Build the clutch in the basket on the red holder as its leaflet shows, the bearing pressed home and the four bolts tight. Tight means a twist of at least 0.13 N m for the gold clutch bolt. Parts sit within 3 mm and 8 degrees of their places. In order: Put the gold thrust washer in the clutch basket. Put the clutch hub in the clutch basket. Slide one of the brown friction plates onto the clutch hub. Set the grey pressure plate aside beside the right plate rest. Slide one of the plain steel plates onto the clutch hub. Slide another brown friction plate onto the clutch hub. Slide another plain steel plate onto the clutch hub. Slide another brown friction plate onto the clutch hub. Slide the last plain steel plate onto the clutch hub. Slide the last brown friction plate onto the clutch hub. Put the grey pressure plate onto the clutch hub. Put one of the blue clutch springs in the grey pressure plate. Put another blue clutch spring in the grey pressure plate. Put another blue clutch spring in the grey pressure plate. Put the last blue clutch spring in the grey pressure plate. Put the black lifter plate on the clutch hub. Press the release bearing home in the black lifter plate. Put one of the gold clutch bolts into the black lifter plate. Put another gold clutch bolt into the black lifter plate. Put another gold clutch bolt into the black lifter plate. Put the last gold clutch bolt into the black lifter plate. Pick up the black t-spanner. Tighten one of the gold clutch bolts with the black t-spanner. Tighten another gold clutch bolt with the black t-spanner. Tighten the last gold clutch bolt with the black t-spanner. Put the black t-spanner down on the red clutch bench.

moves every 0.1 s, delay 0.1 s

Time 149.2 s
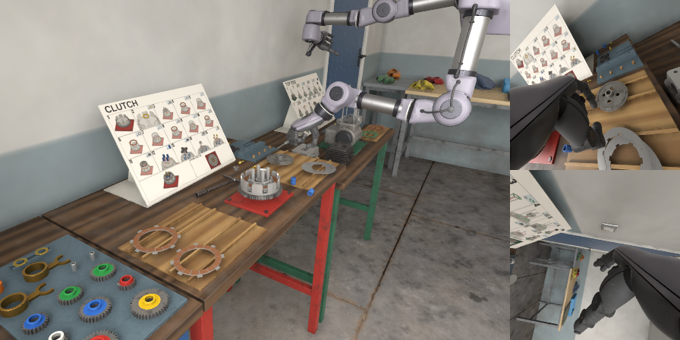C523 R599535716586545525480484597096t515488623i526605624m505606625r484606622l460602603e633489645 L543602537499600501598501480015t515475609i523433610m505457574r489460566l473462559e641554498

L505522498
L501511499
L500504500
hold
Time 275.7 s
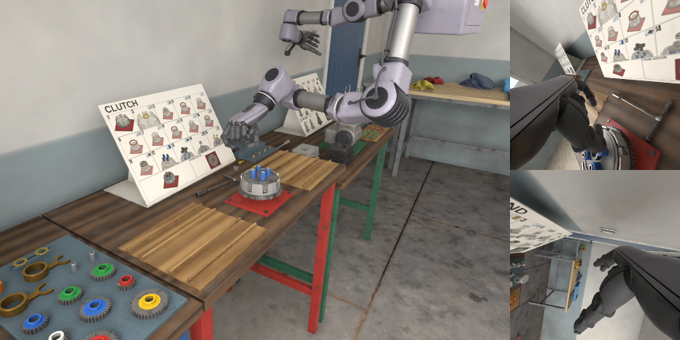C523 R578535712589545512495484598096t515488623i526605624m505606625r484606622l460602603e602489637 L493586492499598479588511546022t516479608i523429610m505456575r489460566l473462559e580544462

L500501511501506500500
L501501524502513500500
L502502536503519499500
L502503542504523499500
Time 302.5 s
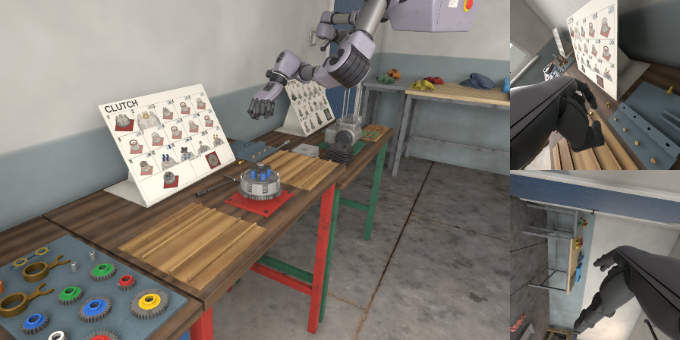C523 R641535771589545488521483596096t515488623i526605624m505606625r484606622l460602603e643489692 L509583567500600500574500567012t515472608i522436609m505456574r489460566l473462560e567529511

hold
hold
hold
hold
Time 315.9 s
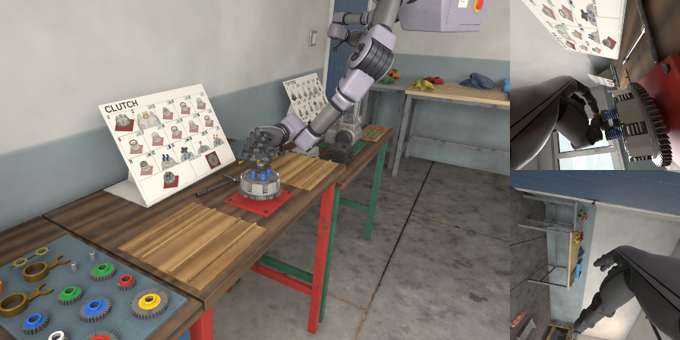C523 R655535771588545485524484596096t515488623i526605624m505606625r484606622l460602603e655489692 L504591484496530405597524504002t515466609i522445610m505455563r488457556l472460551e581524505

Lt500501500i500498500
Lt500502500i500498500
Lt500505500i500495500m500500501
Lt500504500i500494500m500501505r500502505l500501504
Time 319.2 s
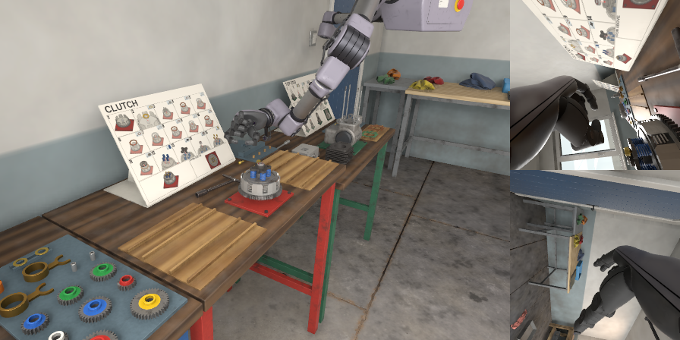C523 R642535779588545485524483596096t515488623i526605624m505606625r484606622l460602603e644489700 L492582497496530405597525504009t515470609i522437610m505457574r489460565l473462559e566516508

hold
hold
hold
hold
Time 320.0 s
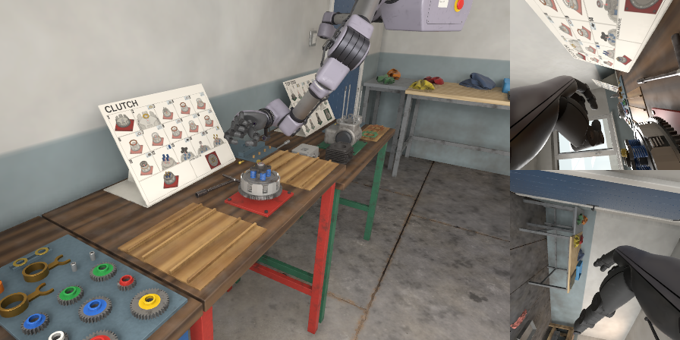C523 R643535778588545485524484596096t515488623i526605624m505606625r484606622l460602603e643489700 L492584499496535406596528507011t515472609i522436610m505457574r489460566l473462559e565517508

L498513544518495516500
L499510550521496518500
L500506551523497518500
L501502551524498518500
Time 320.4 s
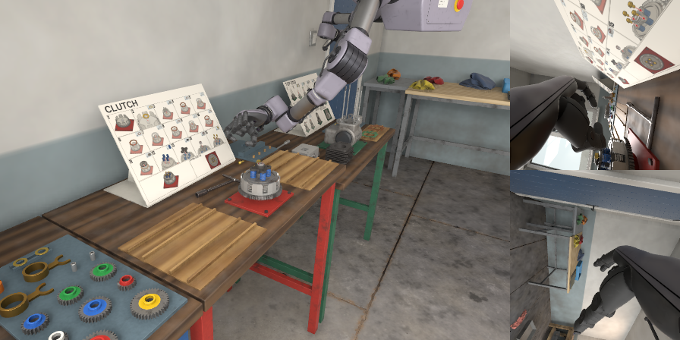C523 R643535779588545485524484596096t515488623i526605624m505606625r484606622l460602603e643489700 L491589519490558419586546523017t516476609i523431610m505457574r489460565l473462559e567527516

L501499552524498518500
L500497551525498517500
L498496551527497516500
L494498550528497515500
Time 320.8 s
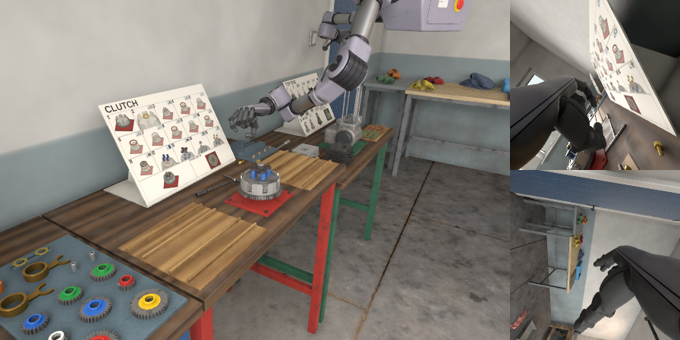C523 R643535779588545485524484596096t515488623i526605624m505606625r484606622l460602603e643490700 L491590542474579445571554545017t516476609i523431610m505457574r489460566l473462559e570533522

L490502548528497513500
L486508547528496510500
L481514545526495507500
L477519541523495504500
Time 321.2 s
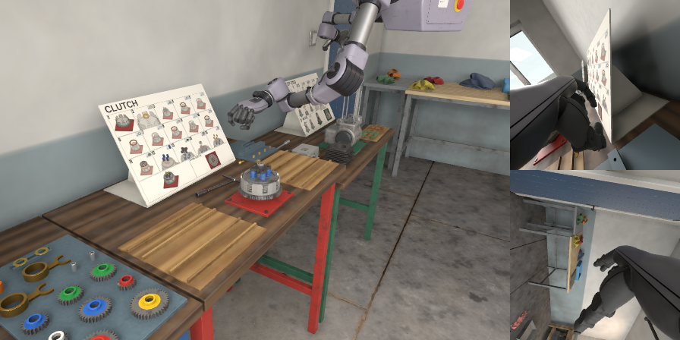C523 R643535779588545485524484596096t515488623i526605624m505606625r484606622l460602603e643489700 L485592564462590478558542570017t516476609i523431610m505457574r489460566l473462559e570539530

L474523539521495501500
L474525537519495499500
L474526537518495498500
L476526536517496497500
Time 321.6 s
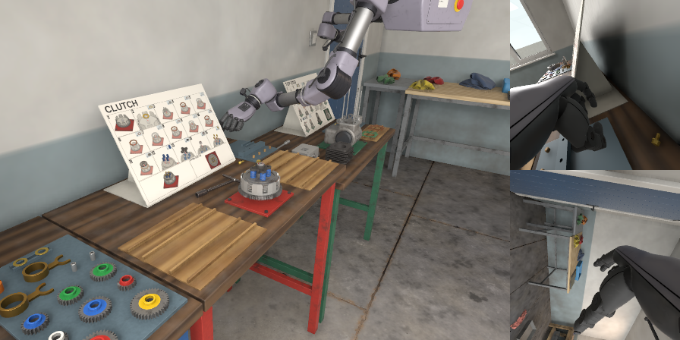C523 R643535779588545485524484596096t515488623i526605624m505606625r484606622l460602603e643489700 L474602582461592503551519584017t516476609i523431610m505457574r489460566l473462559e566545546

L478525535516496496500
L484519528512497496500
L489513522509498497500
L495507511
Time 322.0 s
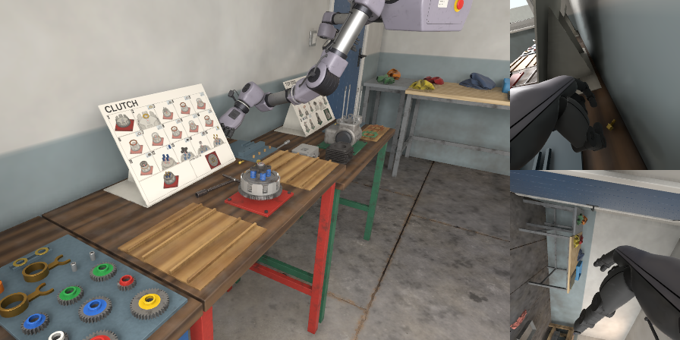C523 R643535779588545485524483596096t515488623i526605624m505606625r484606622l460602603e643489700 L466612597465591521547498588017t516476609i523431610m505457574r489460566l473462559e560547563

hold
L500500499500500500500
hold
L499501500
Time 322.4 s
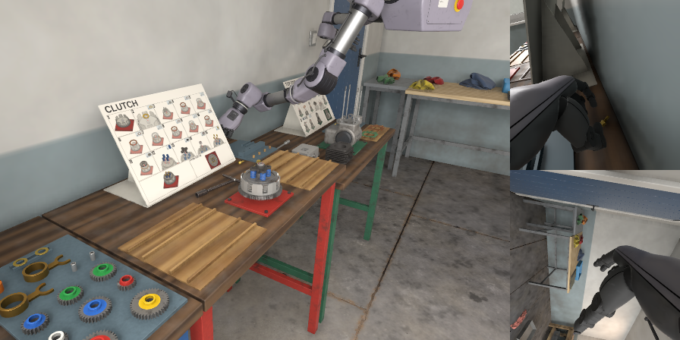C523 R643535779588545485524484596096t515488623i526605624m505606625r484606622l460602603e643489700 L465613599466591523546495588017t516476609i523431610m505457574r489460566l473462559e559546567

L498508500
L497514501
L497514501
L498511501500499500500
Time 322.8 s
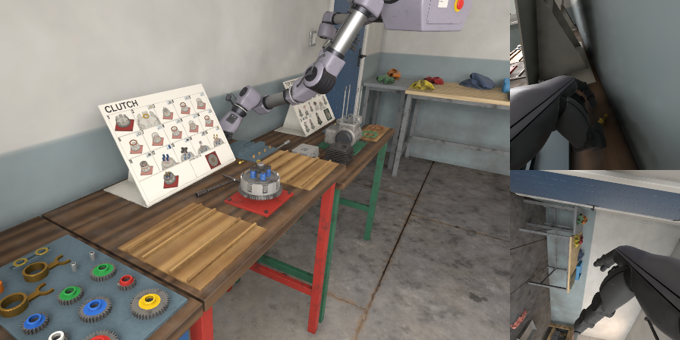C523 R643535779588545485524484596096t515488623i526605624m505606625r484606622l460602603e643489700 L464617599466591523546495588017t516476609i523431610m505457574r489460566l473462559e558546569

L499508500
L500505500
L500503500
hold
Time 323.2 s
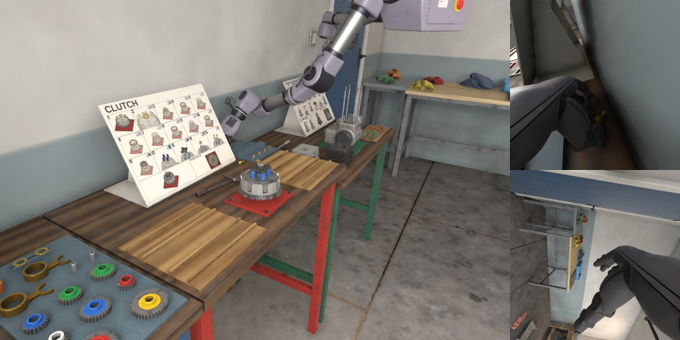C523 R643535779588545485524484596096t515488623i526605624m505606625r484606622l460602603e643489700 L464620599466591522546495589017t516476609i523431610m505457574r489460566l473462559e558546573

hold
Lt500498500i500502500
Lt499494500i499505500
hold
Lt500497500i500505500
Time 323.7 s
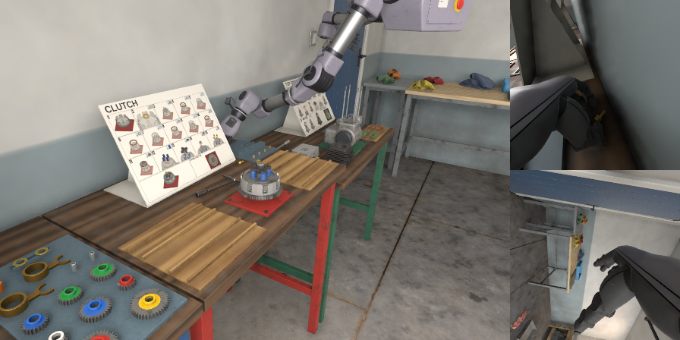C523 R643535779588545485524484596096t515488623i526605624m505606625r484606622l460602603e643489700 L464620599466591522546495589014t516474609i523433610m505457574r489460566l473462559e558546573

Li499505500
Lt500499500i499505500
Lt500498500i500505500
Lt500497500i500505500
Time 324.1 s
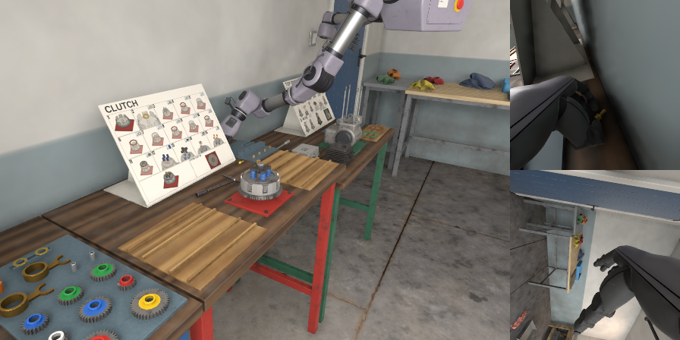C523 R643535779588545485524484596096t515488623i526605624m505606625r484606622l460602603e643489700 L464620599466591522546495589008t516470609i522440610m505457574r489460566l473462559e558546573

Lt500496500i500505500
Lt500496500i500505500
Lt500496500i500505500
Lt500496500i500504500
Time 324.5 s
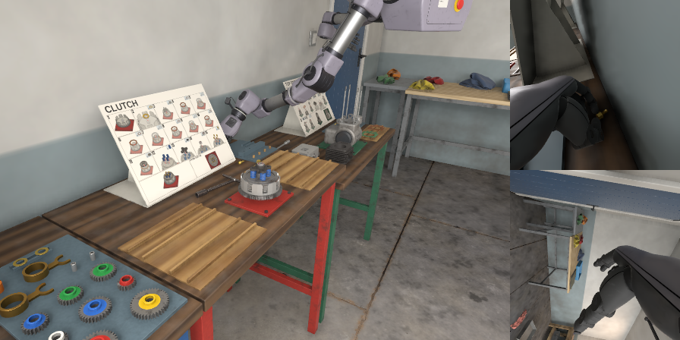C523 R643535779588545485524484596096t515488623i526605624m505606625r484606622l460602603e643489700 L464620599466591522546495589000t516467609i521446610m505457574r489460566l473462559e558546573

Lt500496500
Lt500496500
L500500500t500495500
Li500501499
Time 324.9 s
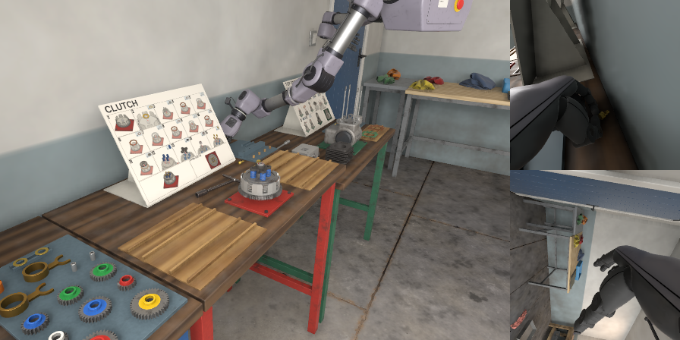C523 R643535779588545485524484596096t515488623i526605624m505606625r484606622l460602603e643489700 L464620599466591522546495589000t516462609i521450610m505457574r489460566l473462559e558546573

Lt500499499i500502499
Lt500497498i500504497m500500499r500500499l500500499
Lm500500497r500500497l500500497
Li500504497
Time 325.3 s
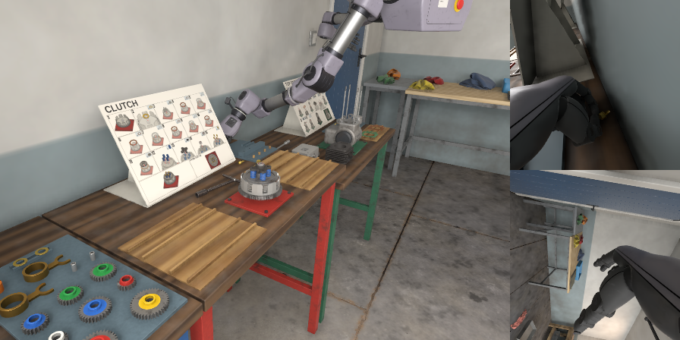C523 R643535779588545485524484596096t515488623i526605624m505606625r484606622l460602603e643489700 L464620599466591522546495589000t516460609i521450610m505457574r489460565l473462559e558546573

Lt501496498i500504498m500500497r500500497l500500498
Li500505498m500500497r500500497l500500498
Lt501495498m500500497l500500498
Li500505497m500500497r500500497l500500498
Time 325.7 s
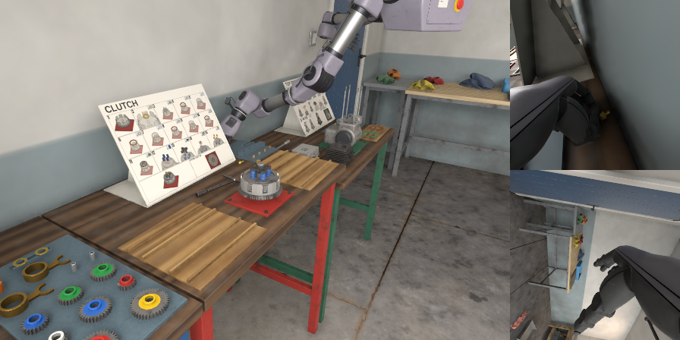C523 R643535779588545485524484596096t515488623i526605624m505606625r484606622l460602603e643489700 L464620599466591522546495589000t515460608i521451609m505456570r489460561l473462556e558546573

Lt501494497i500505496m500500497r500499497l500499498
Lt501498499i500502499m500500497l500499498
Li500501499m500499498r500499499l500499499
Lt501499499m500499500r500500501
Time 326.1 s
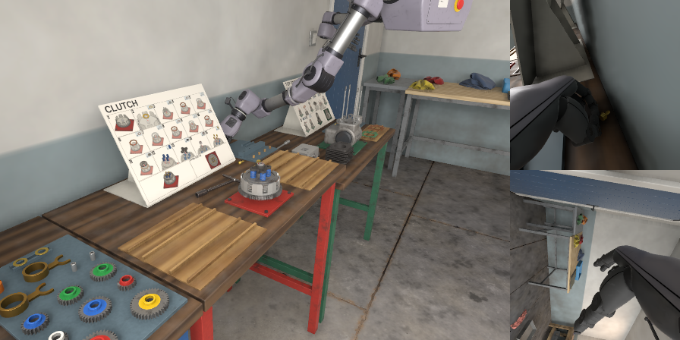C523 R643535779588545485524484596096t515488623i526605624m505606625r484606622l460602603e643489700 L464620599466591522546495589000t515460608i521451609m505456566r488459558l473461553e558546573

Lm500500502r500500502l500500501
L500497500t500500499i500500499r500500502l500500502
L500493499t500505500i501493500m500501504r500501504l500501503
L499491500501500500500t500511501i502486501m500500506r500501505l500501505
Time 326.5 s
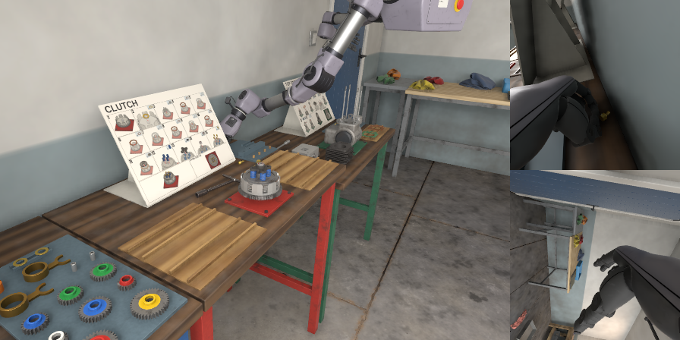C523 R643535779588545485524484596096t515488623i526605624m505606625r484606622l460602603e643489700 L464619599466591523546495589000t515461608i521450609m505456567r488459560l473461554e558546573

L496492503503499502500t500512501i501485501m500500506r500501505
L492494506506497505500t500508500m500500504r500500504l500500503
L490498508507496506500r500500502
L493501506506496505500i500500499
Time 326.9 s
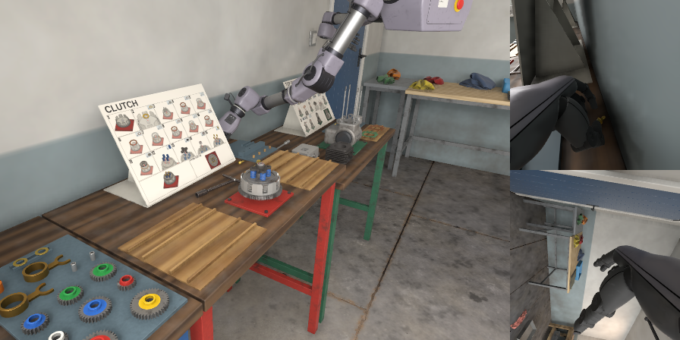C523 R643535779588545485524484596096t515488623i526605624m505606625r484606622l460602603e643489700 L461616601461588527543492590013t515473608i523434610m505457574r489460566l473462559e557546571

L497501503503498503500
Li500501500
hold
hold
L500505501
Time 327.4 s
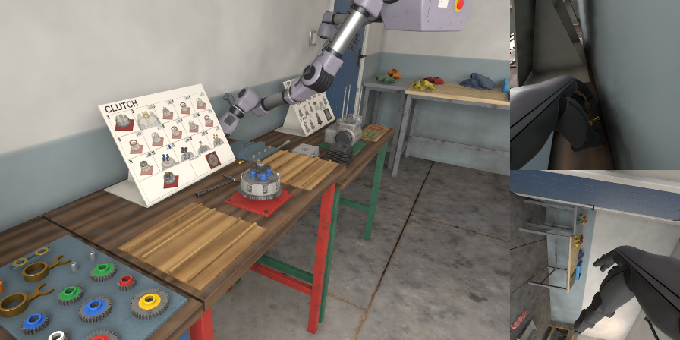C523 R643535779588545485524484596096t515488623i526605624m505606625r484606622l460602603e643489700 L460616602457585529541490590013t515473608i523435610m505457574r489460566l473462559e557546573

L499510501500499501500
L499509501
L500506501500500500500
hold
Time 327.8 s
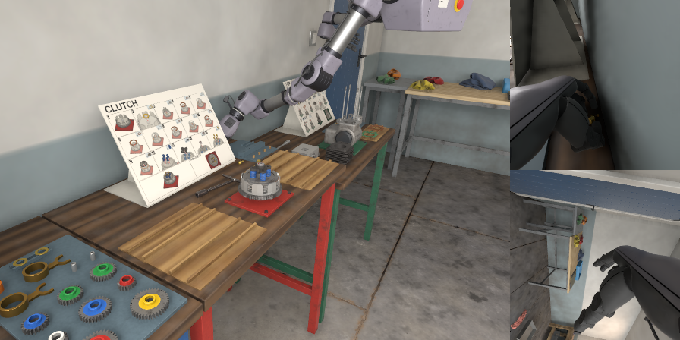C523 R643535779588545485524484596096t515488623i526605624m505606625r484606622l460602603e643489700 L459619603456585529541490591013t515473608i523435610m505457574r489460566l473462559e557545576

L500501500
Lt500498500i500502500
Lt500495500i499505500
hold
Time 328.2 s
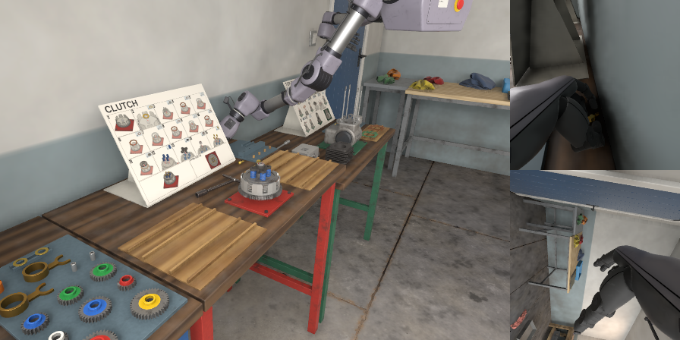C523 R643535779588545485524484596096t515488623i526605624m505606625r484606622l460602603e643489700 L459620603456585529541490591011t515472608i522436610m505457574r489460566l473462559e556545576

Li499505500
Lt500498500i499505500
Lt500498500i499505500
Lt500497500i499505500
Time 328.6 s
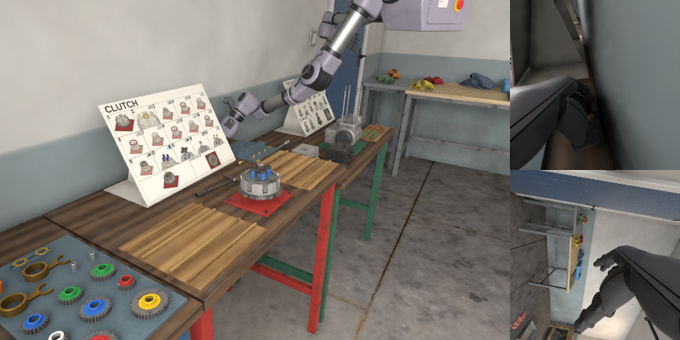C523 R643535779588545485524484596096t515488623i526605624m505606625r484606622l460602603e643489700 L459620603456585529541490591004t515468608i522443610m505457574r489460566l473462559e556545576

Lt500497500i499505500
Lt500496500i499505499
Lt500496500
Lt500496500i500502500
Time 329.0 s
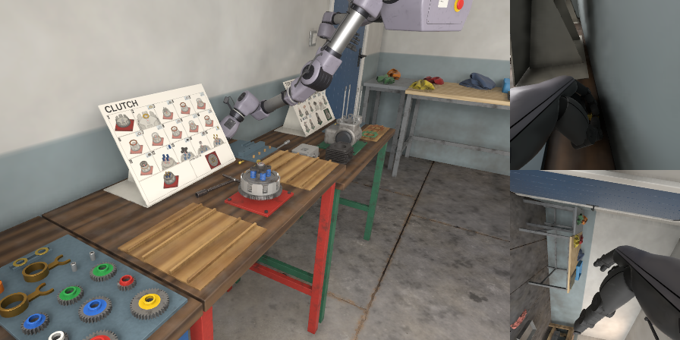C523 R643535779588545485524484596096t515488623i526605624m505606625r484606622l460602603e643489700 L459620603456585529541490591000t515464608i521449609m505457574r489460566l473462559e556545576

Lt500500499i500501500
Lt501498499i500503498m500500499r500500499l500500499
Lt501496497i500505496m500500497r500500497l500500497
hold
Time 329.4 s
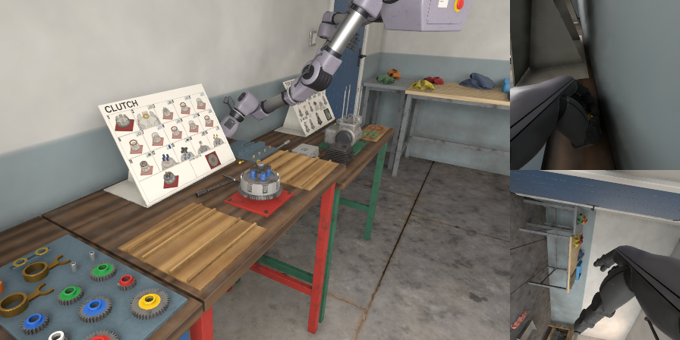C523 R643535779588545485524484596096t515488623i526605624m505606625r484606622l460602603e643489700 L459620603456585529541490591000t515464608i521449610m505457574r489460565l473462559e556545576

Lt501495498i500506497m500500497r500500497
Lt501496499i500504498m500500497r500500497l500500498
Lt501497499i500503498m500500497l500500498
Lm500500497r500499498l500499498
